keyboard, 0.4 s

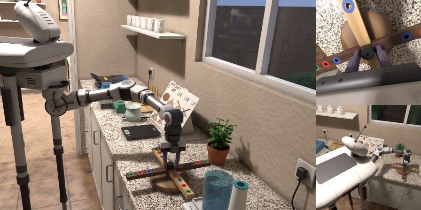R 85 653 1098, 0 100 0, 97 0 23, 43. Base. Camera 1626, 1 33 95, 100 -4 0

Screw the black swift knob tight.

> e1 x43
